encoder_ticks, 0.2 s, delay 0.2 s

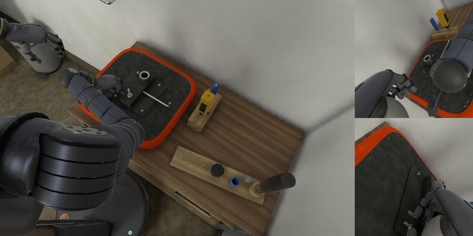R joints 27 0 -63 76 -18 -105 80, 464 -51 83, -12 -31 -94, 85 -53 7, 11, tips 17 29 107, 17 65 108, 7 43 74, -10 40 66, -21 39 59. L joints 21 39 -23 125 60 -77 -11, 440 131 300, 6 -9 -99, -54 84 -10, 61, tips 15 -9 125, 21 -85 126, 4 -85 125, -12 -86 122, -27 -88 109. Torso joints 838. Base. Camera 22 -361 902, 43 3 -90, 19 -98 6
2354,2053,1333,2914,1842,850,2960,11,17,29,107,17,65,108,7,43,74,-10,40,66,-21,39,59,2283,2494,1783,3473,2732,1168,1922,61,15,-9,125,21,-85,126,4,-85,125,-12,-86,122,-27,-88,109,838,0,0,2048

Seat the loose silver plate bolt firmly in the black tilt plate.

2346,2068,1329,2924,1841,864,2957,8,17,31,106,17,62,107,7,43,73,-10,40,65,-21,39,59,2283,2494,1783,3474,2731,1168,1923,61,15,-9,125,21,-86,126,4,-85,125,-12,-86,122,-27,-88,109,838,0,0,2048
